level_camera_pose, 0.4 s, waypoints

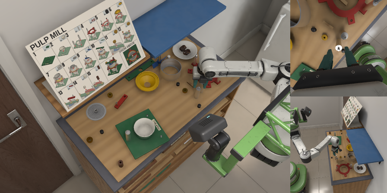R 283 1227 837, 0 100 0, 100 0 -7, 39. Base. Camera 1359, 0 85 53, 100 0 0
R571807459500600500600500493039 B500500500

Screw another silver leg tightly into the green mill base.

R571820459500600500600500493039
